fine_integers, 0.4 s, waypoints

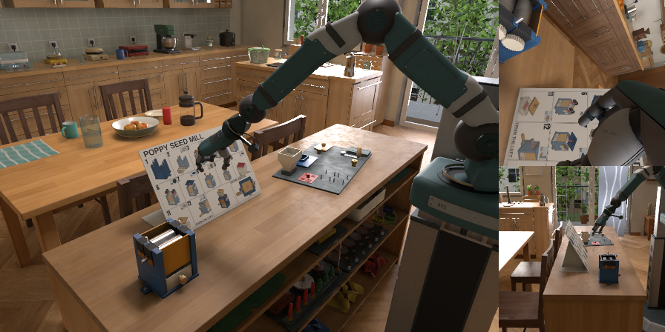R 297 -621 1030, -28 -31 -91, 78 -62 -2, 35, tips 15 13 124, 15 81 126, 7 43 74. Base. Camera 932 106 1474, -67 -61 -42, -67 74 1
29663,-62057,103009,26274,12710,-5893,3458,1513,1264,12426,1543,8115,12559,663,4330,7411,0,0,0

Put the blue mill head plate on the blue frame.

14626,-66284,103002,28863,8511,-5200,3477,1527,1242,12422,1547,8121,12557,661,4343,7341,25,0,2
